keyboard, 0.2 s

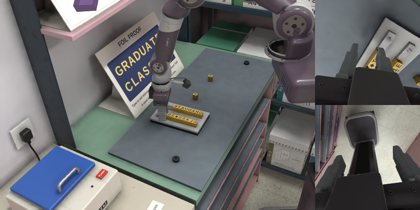R 642 631 1118, 0 100 0, 100 0 -2, 94. L -36 845 1031, -1 100 0, 18 0 98, 37. Base. Camera 1783, -4 61 79, 100 7 0

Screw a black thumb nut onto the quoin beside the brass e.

R> s1 L> d10 s48 q21
